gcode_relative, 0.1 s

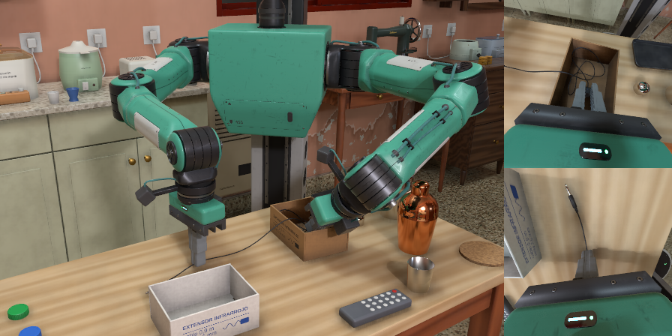R 759 6 823, 0 0 -100, -61 -79 0, 0. L 620 202 842, -53 -48 -70, -67 74 0, 11. Camera 1542 287 1308, -91 -21 -35, -22 97 0

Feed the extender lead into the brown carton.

T1 G91 G1 X-0.4 Y0.8 Z19.1 A0.0 B0.1 C0.9 S0.0
T2 G91 G1 X0.0 Y0.0 Z0.0 A0.0 B0.0 C0.0 S7.1
